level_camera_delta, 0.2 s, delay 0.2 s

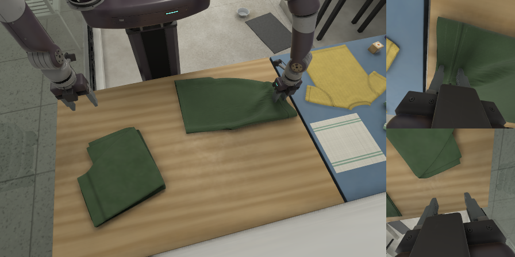R -385 656 427, -1 100 0, -97 -1 -24, 65. L 373 824 564, 0 100 -1, -97 0 -25, 33. Base. Camera 841, -1 89 45, 100 1 0

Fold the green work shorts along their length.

R500500500 L493503499499501500489 B500500500
